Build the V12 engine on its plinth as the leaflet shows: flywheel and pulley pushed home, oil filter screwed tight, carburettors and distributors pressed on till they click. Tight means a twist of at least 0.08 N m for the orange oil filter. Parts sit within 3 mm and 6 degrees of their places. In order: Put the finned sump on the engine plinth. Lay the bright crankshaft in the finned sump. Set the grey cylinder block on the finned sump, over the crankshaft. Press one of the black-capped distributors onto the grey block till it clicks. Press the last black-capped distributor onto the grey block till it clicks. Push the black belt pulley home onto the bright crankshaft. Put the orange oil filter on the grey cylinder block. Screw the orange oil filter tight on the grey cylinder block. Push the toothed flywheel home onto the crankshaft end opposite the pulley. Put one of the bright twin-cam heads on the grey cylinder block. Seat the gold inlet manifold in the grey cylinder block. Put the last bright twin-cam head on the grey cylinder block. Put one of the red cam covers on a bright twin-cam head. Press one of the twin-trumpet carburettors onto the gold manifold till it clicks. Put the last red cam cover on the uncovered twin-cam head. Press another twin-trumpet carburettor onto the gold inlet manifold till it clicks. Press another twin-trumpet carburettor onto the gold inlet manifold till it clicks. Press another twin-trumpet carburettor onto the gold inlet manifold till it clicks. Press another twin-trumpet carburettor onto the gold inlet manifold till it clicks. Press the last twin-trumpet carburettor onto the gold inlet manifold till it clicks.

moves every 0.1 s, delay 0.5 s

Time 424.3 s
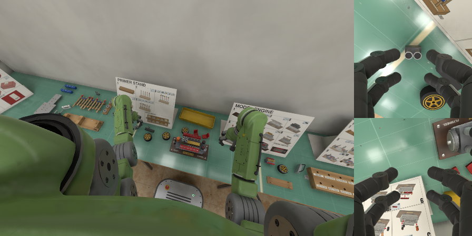C560 R572668309501600500414501551038t518473647i518527646m482527647r482473647e554628237 L430701355500600500590500544033t518524646i518475646m482476646r482525646e450626282

hold
R500499498
hold
hold
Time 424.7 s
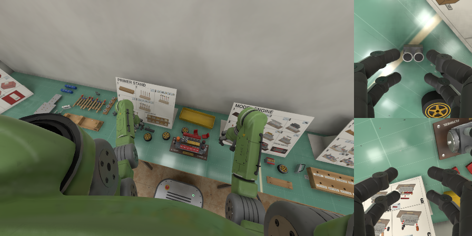C560 R571668309501600500414501551038t518473647i518527646m482527647r482473647e554628237 L431709354500600499590500543033t518524646i518475646m482476646r482525646e450629282

L500499498
Lt500498500i500502500m500502500r500498500
Lt500492500i500508500m500507500r500492500
Lt500489500i500511500m500511500r500489500
